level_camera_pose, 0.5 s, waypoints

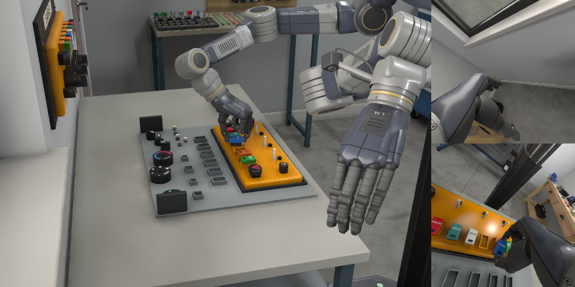R 50 580 1202, -1 100 -1, 100 1 -5, 19, tips 15 22 124, 15 68 125, 7 45 63, -10 42 56, -22 42 51. L 191 390 598, 0 100 0, 58 0 82, 96, tips 15 12 123, 21 -106 124, 4 -106 125, -13 -107 122, -28 -104 102. Base. Camera 673, 0 45 90, 100 1 0
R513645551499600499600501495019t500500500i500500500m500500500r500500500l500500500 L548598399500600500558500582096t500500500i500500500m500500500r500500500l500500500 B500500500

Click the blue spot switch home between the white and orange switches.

R515650557500600499598500521004t501518496i502484496l501499501 L548598400
